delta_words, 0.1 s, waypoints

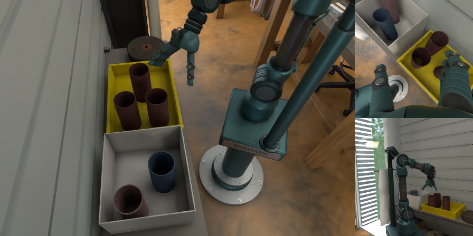R -16 573 611, -42 76 -50, -81 -7 58, 126, tips 0 -76 145, 35 74 147, 12 74 147, -12 74 147, -35 74 147. Camera 853, 0 82 58, 100 0 0

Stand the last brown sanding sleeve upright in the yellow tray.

done
